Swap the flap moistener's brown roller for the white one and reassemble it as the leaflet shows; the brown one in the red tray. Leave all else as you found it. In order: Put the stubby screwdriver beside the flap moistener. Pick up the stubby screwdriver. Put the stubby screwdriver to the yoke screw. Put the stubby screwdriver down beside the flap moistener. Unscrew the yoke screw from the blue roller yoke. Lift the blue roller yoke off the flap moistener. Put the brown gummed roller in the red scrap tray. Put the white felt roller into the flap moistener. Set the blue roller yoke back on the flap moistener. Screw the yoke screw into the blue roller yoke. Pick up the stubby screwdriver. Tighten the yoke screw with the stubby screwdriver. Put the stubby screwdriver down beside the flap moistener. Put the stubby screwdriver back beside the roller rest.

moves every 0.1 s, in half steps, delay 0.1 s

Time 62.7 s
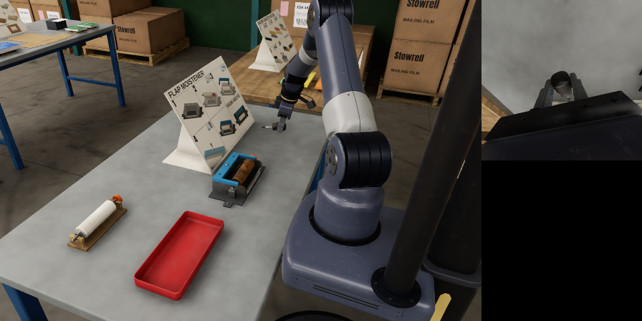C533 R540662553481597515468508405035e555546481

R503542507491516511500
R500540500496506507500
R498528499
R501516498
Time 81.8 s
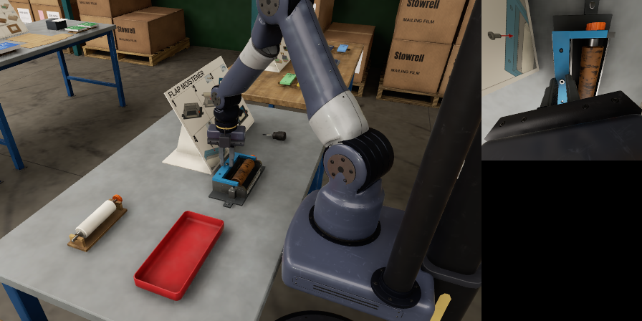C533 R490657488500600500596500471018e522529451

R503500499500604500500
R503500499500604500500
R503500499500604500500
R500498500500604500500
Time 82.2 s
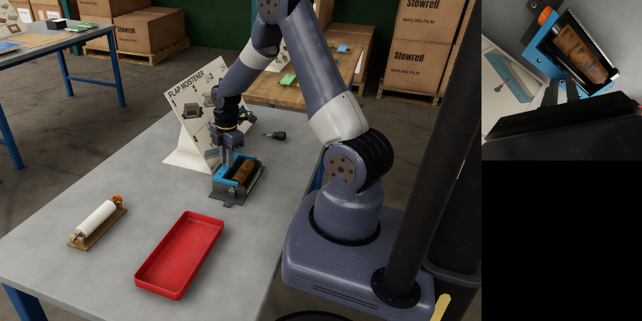C533 R490657488500600500547500412018e522529451

R500498500500604500500
R501500498500604500500
R501500498500604500500
R500500500502606501500
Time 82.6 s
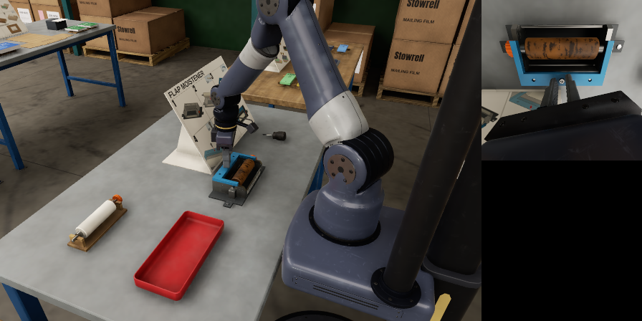C533 R490657487500600500463500407018e522529451

R502500501502604501500
R503498499500604500500
R500498500499606502500
R500500500500606500500
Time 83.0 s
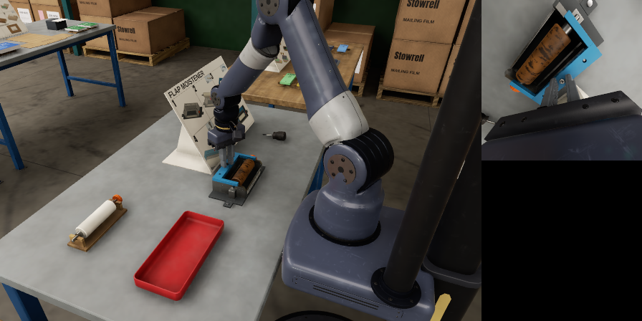C533 R490657488500600500412500452018e522529451

R503500499500604500500
R501500498502604501500
R500500500502604501500
R500498500500604500500
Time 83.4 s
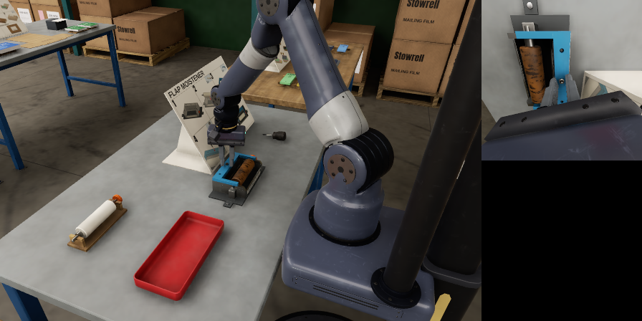C533 R490657488500600500404500528018e522529451

R502498501500604500500
R503500499502604501500
R501500498502604501500
R501498498499604502500
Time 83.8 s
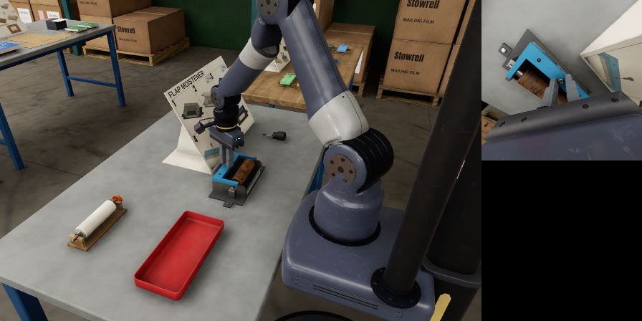C533 R490657488500600500451500587018e522529451

R500500500499604502500
R502500501500604500500
R501500498500604500500
R501498498500598500500
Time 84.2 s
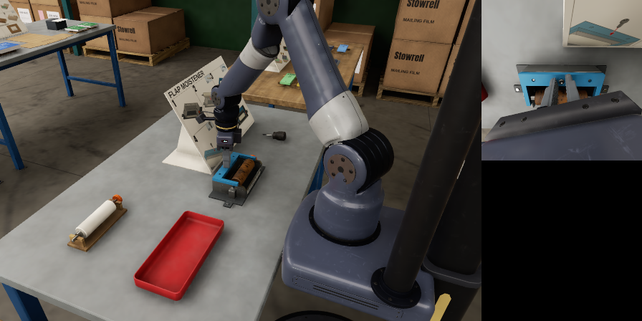C533 R490657488500600500536500593018e522529451

R500500500500560500500
hold
hold
R503498499502500501500
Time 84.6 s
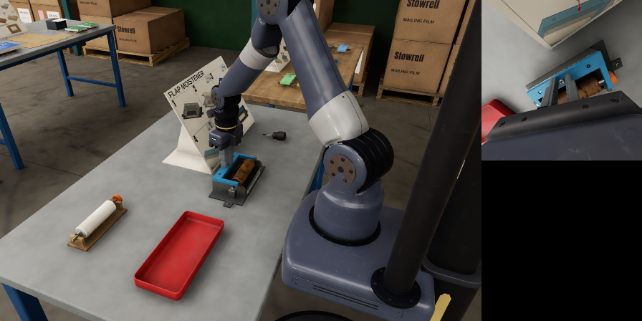C533 R490657488500600500560500580018e522529451

hold
R501500498500500500500
R500500500
R503500499
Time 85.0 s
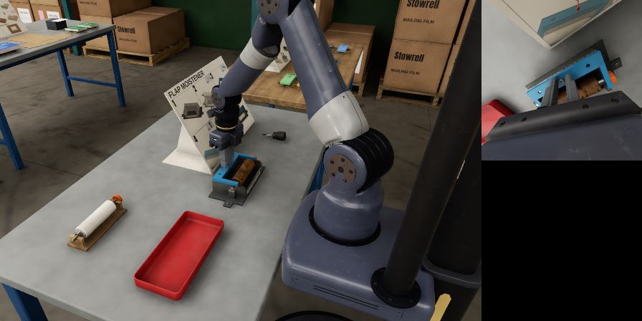C533 R490657488500600500560500580017e522529451

hold
hold
R501498498500500500482
hold
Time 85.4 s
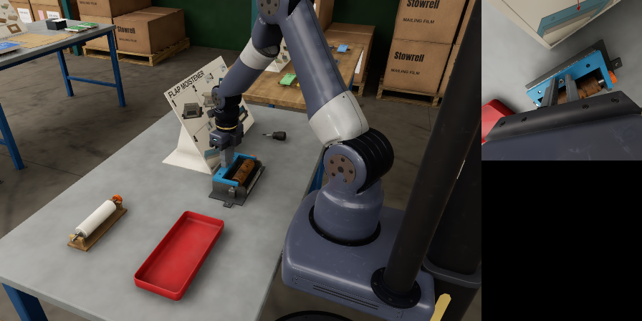C533 R491657488500600500560500580017e523529451

hold
hold
R503500499500494500500
R503500499500456500500
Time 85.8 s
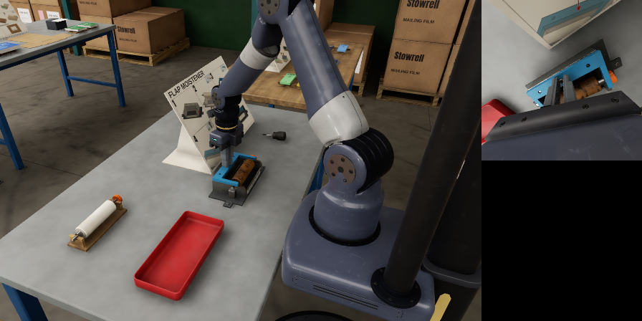C533 R491657487500600500558500581010e523529451

R503500499500418500500
R503500499500400500500
R501500498501396498500
R501500498501396498500
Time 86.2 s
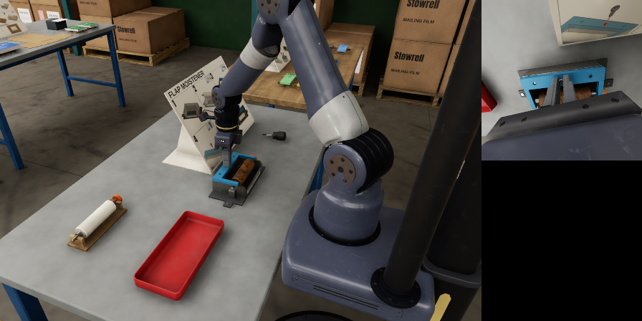C533 R491657488500600500504500600010e523529451

R501500498500394500500
R501500498498394499500
R501500498498396499500
R501500498498396499500
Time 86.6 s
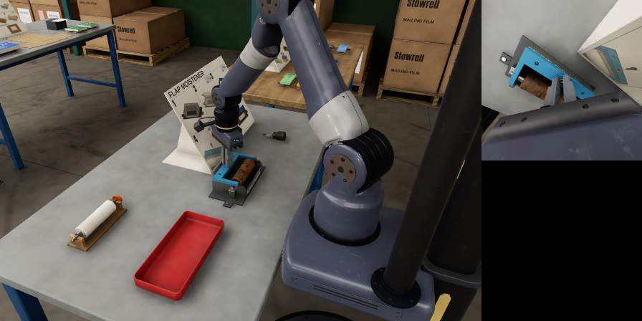C533 R491657488500600500432500573010e522529451

R501500498500396500500
R501500498500396500500
R501500498498396499500
R504500498498396499500
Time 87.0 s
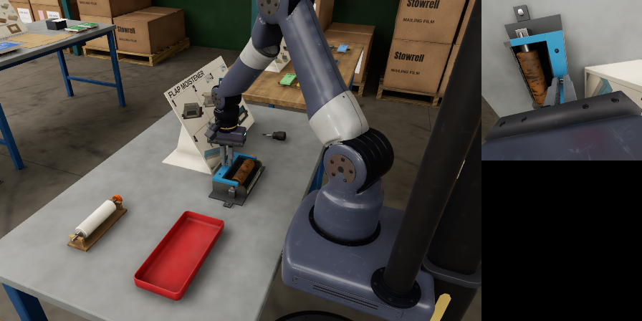C533 R490657488500600500400500494010e522529451

R504500498500396500500
R504500498500396500500
R504500498499396497500
R504500498499396497500
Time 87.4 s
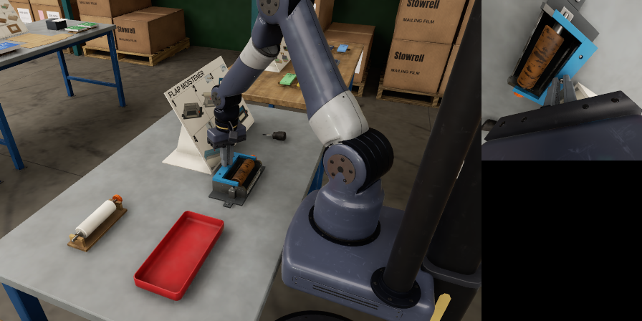C533 R490657488500600500433500425010e523529451

R504500498500396500500
R504500498500396500500
R503500499499396497500
R503500499499396497500
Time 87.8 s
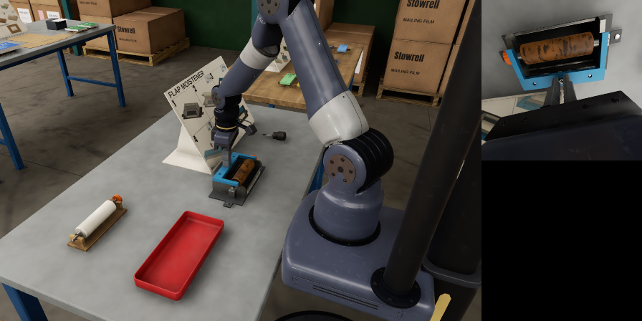C533 R490657488500600500495500400010e522529451

R503500499500396500500
R503500499500394500500
R503500499500396500500
R503500499501396498500
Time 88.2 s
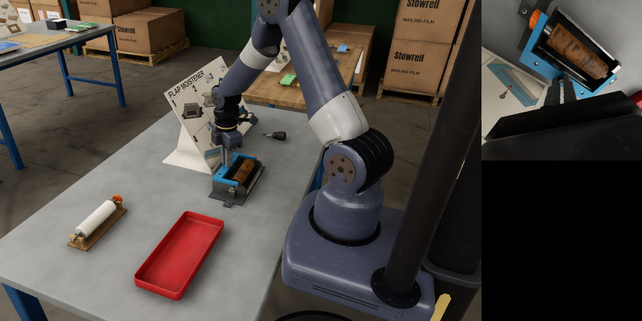C533 R490657487500600500574500433010e523529451

R503500499501396498500
R503500499500396500500
R503500499500396500500
R503500499500396500500
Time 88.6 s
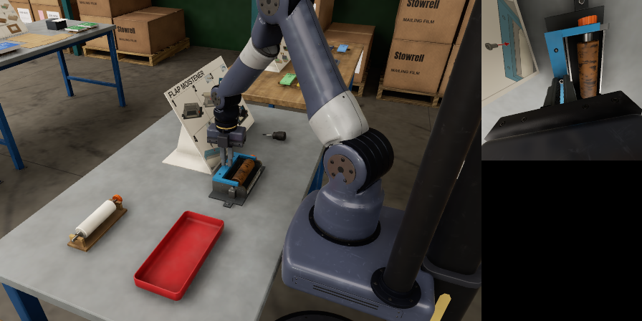C533 R490657487500600500600500494010e523529451

R503500499500404500510
R503500499500440500507
R502498501501478498500
hold
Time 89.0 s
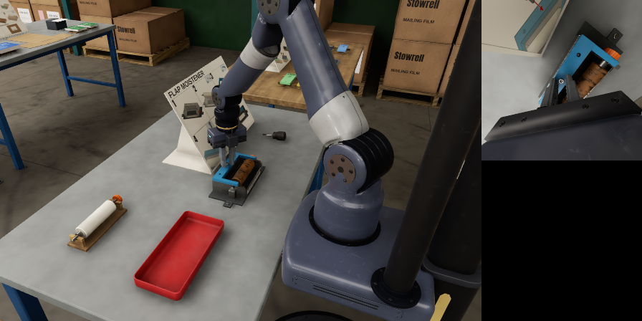C533 R491657487500600500587500549017e523529451

R500498500500508500500
R500500500499544502500
R500500500500582500500
R501500498500600500500
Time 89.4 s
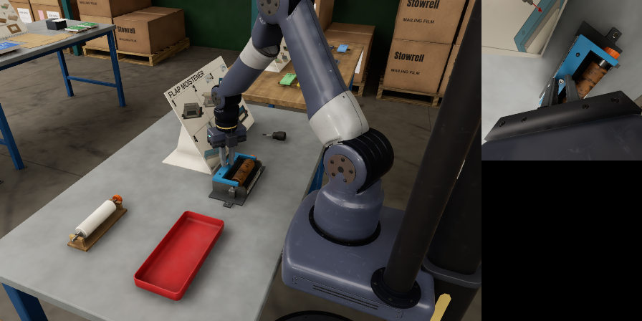C533 R491657488500600500596500529017e523529451

R501498498500604500500
R503498499502604501500
R502498501502604501500
R500500500500604500500
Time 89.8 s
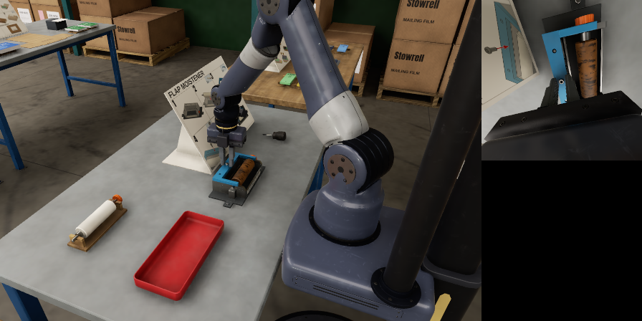C533 R491657487500600500588500453017e523528451

R500500500500604500500
R501500498500606500500
R503498499500604500500
R503498499500604500500
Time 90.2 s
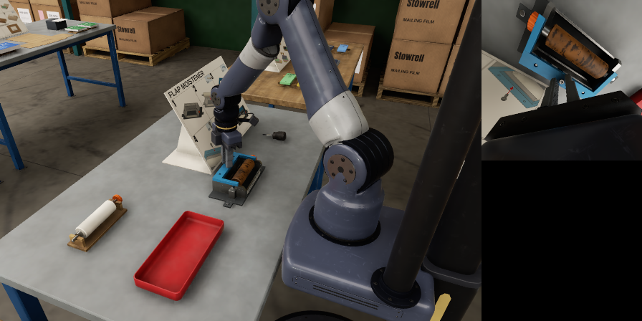C533 R491657487500600500530500404017e522529451

R500498500500604500500
R500500500501604503500
R501500498502604501500
R503498499500604500500
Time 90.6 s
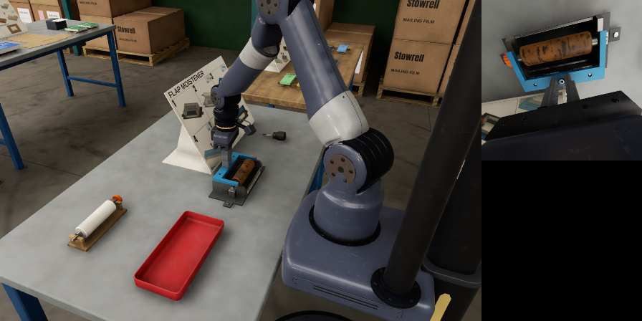C533 R491657487500600500446500416017e522529451

R500498500500604500500
R500500500499604502500
R501500498499604502500
R503500499500604500500
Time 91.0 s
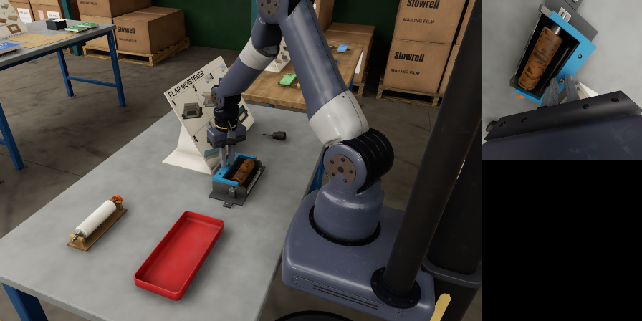C533 R490657488500600500405500469017e523529451

R503498499500606500500
R501498498502606501500
R500500500502604501500
R500500500500604500500
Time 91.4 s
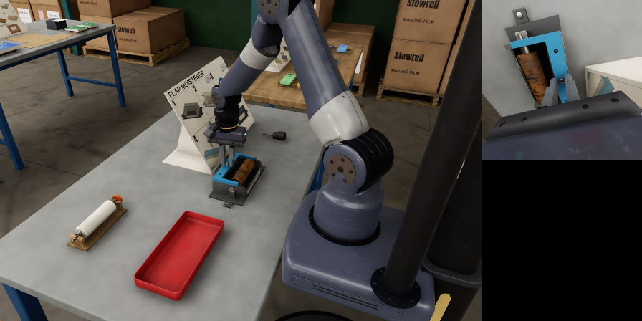C533 R491657487500600500416500554017e523529451

R502500501500604500500
R503498499500602500500
R501498498500604500500
R501498498502606501500
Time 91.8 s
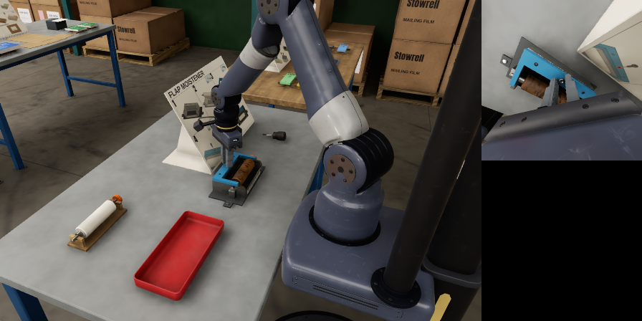C533 R491657487500600500478500598017e523529451

R500500500502604501500
R500500500500602500500
R503500499500598500500
R503498499502560501500
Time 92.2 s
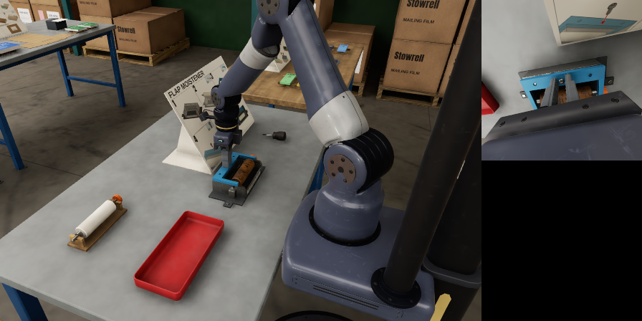C533 R490657488500600500544500590017e522529451

R500498500502522501500
hold
hold
R503500499500498500483
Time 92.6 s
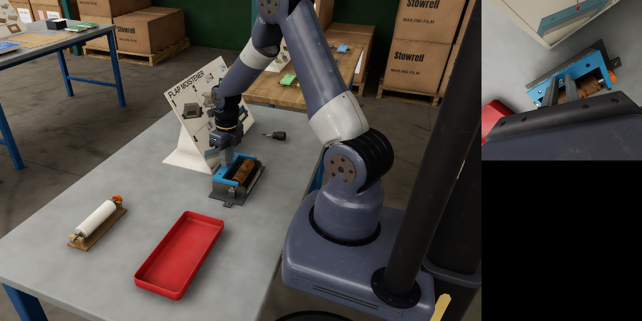C533 R490657488500600501560500580017e522529451

hold
hold
hold
R500498500500494500500
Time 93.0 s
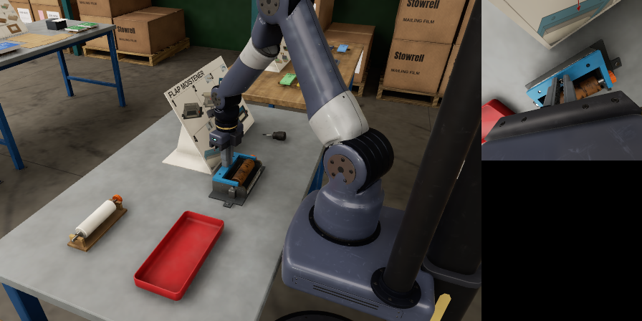C533 R491657487500600500559500581010e523529451

R500498500500458500500
R500498500500418500500
R500498500500400500500
R501498498498396499500
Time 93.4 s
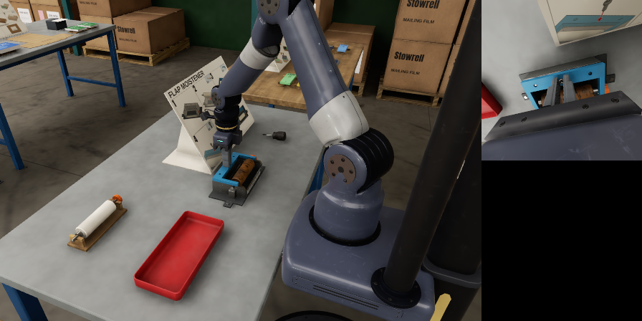C533 R491657488500600500504500600010e523529451

R501498498498396499500
R501498498500394500500
R501498498500396500500
R501498498498398499500
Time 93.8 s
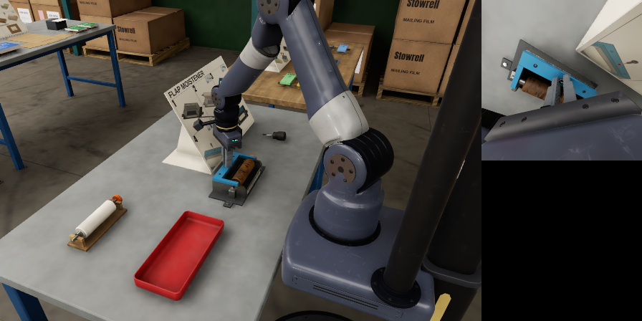C533 R491657488500600500439500579010e523529451

R501498498498396499500
R501498498498394499500
R501498498500396500500
R501498498500396500500
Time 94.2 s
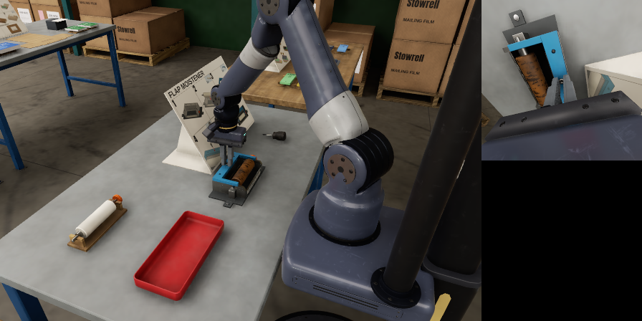C533 R490657488500600500401500513010e523529451

R501498498498396499500
R502498497498396499500
R502498497500396500500
R502498497500396500500
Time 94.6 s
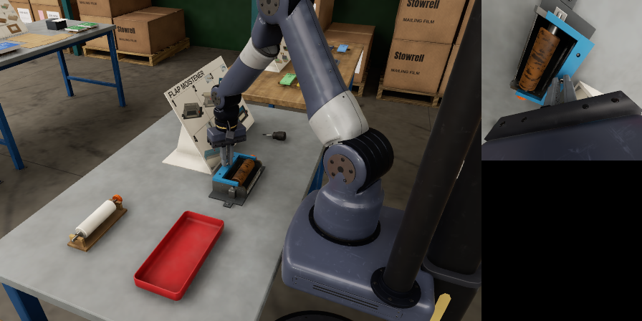C533 R490657488500600500420500440010e523529451

R504498498501396498500
R503498499499396497500
R503498499499396497500
R503498499500396500500
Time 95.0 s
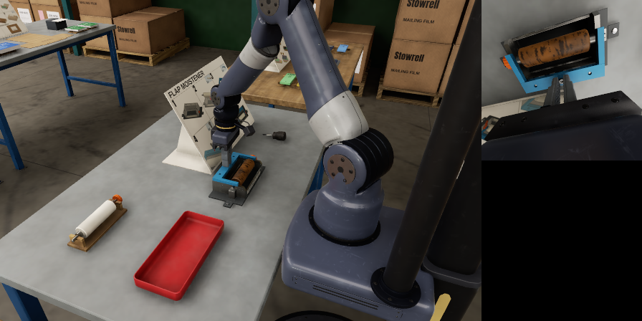C533 R490657488500600500495500400010e522529451

R503498499500396500500
R503498499500396500500
R503498499500396500500
R503498499501394498500
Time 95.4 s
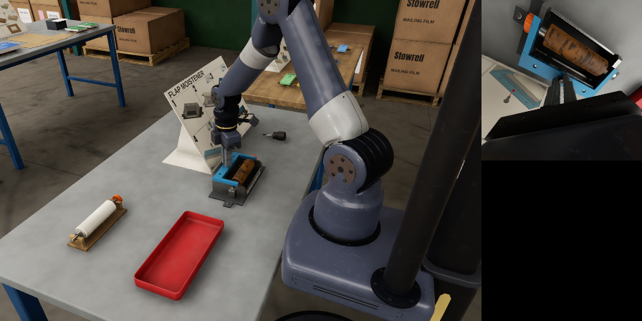C533 R490657487500600500559500419010e523529451

R503498499501396498500
R503498499500398500500
R502498501500396500500
R502498501500396500500
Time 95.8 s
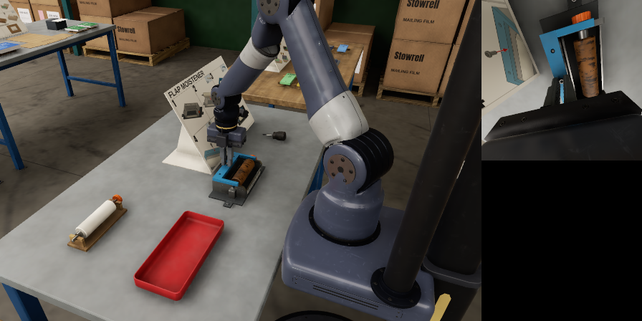C533 R490657487500600500599500484010e523529451

R502498501500396500500
R502498501500402500510
R500498500500438500507
hold
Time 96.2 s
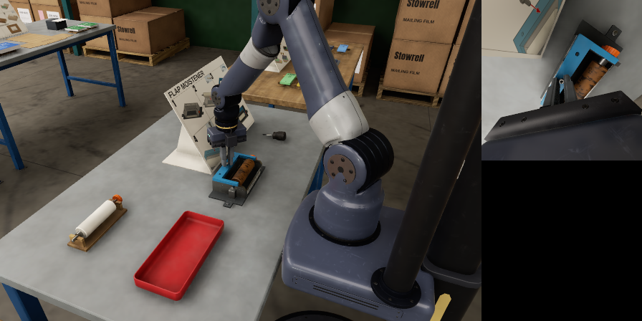C533 R490657488500600500588500548017e523529451

hold
R503500499500508500500
R503500499500544500500
R503500499500584500500
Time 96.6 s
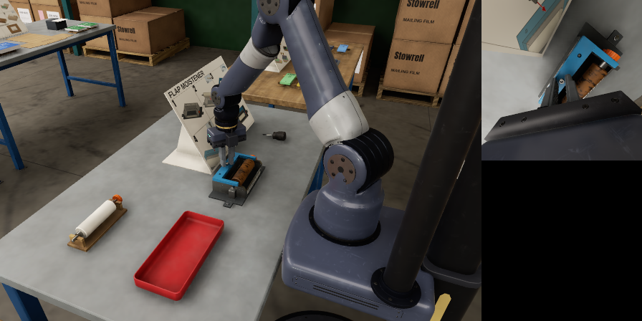C533 R491657488500600500593500537017e523529451

R500498500500604500500
R500498500500608500500
R501500498500606500500
R501500498500606500500
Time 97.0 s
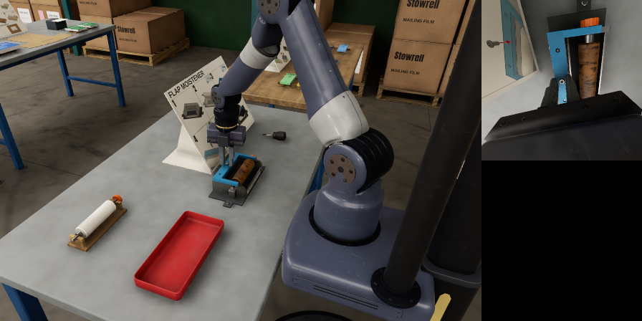C533 R490657488500600500592500460017e523529451

R501500498500606500500
R502498501500606500500
R502498501500606500500
R500498500500608500500
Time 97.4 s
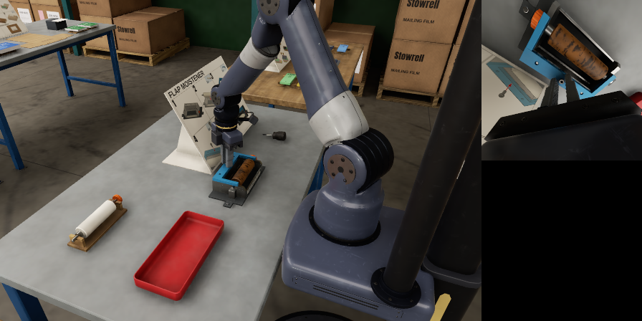C533 R490657488500600500526500403017e523529451

R501500498500606500500
R501500498500606500500
R503500499500606500500
R503498499500606500500
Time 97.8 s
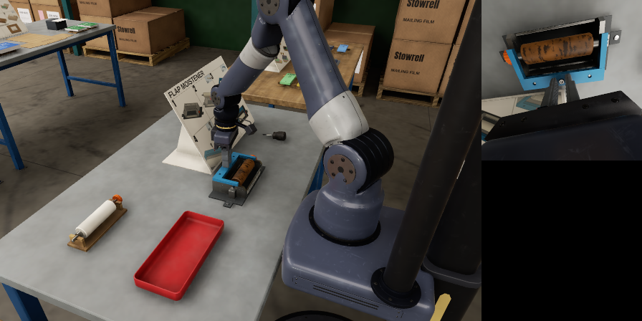C533 R491657487500600500449500414017e523529451

R501498498500608500500
R500498500502606501500
R500500500502606501500
R501500498500598500500
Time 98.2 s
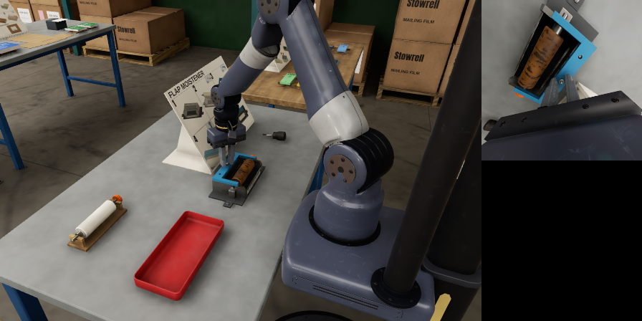C533 R490657487500600500406500467017e523529451

R501500498500562500500
R502498501500522500500
hold
hold
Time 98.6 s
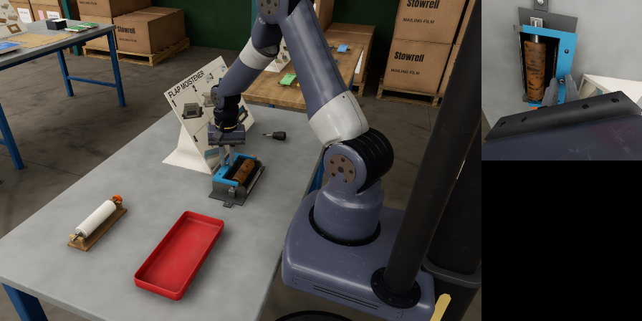C533 R490657488500600500400500494017e523529451

hold
R502500501500500500483
hold
hold
hold
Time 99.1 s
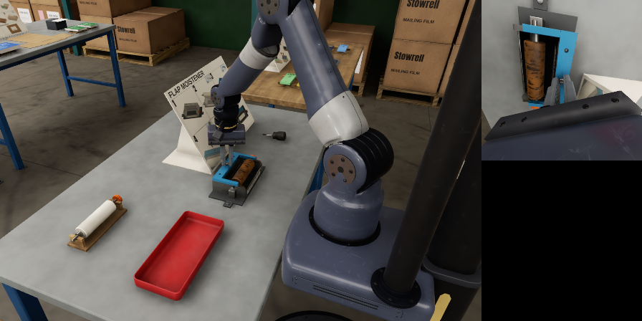C533 R490657488500600500400500494010e522529451

R503498499500492500500
R503498499500458500500
R503498499500420500500
R503498499500402500500
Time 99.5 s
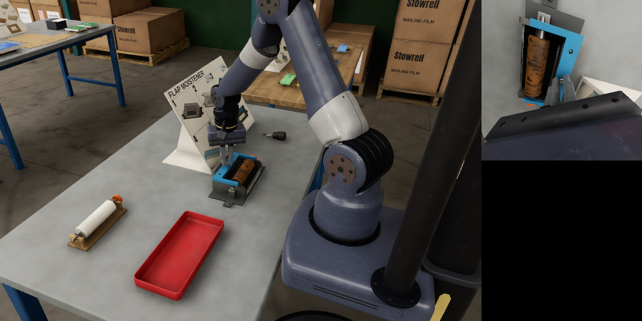C533 R490657488500600500406500465010e523529451

R503498499500398500500
R503498499500398500500
R503498499500398500500
R503498499498398499500
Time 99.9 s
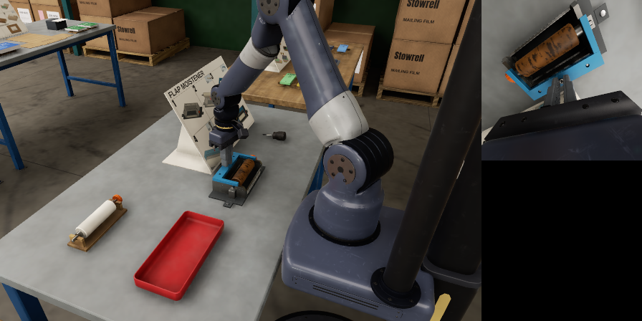C533 R490657488500600500465500406010e523529451

R503498499498398499500
R503498502500398500500
R503498502500398500500
R503498502501398498500
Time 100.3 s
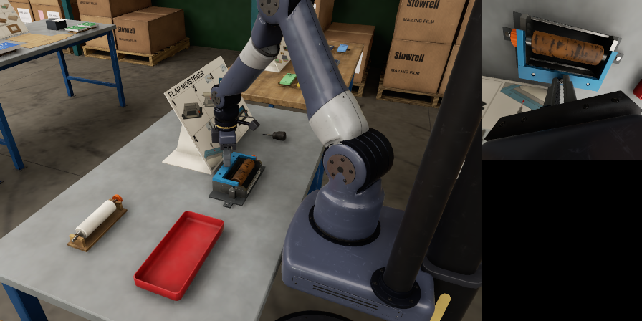C533 R490657488500600499530499404010e523529451

R502500501503398499500
R502500501502398501500
R502498501500404500527
R502498501500440500500
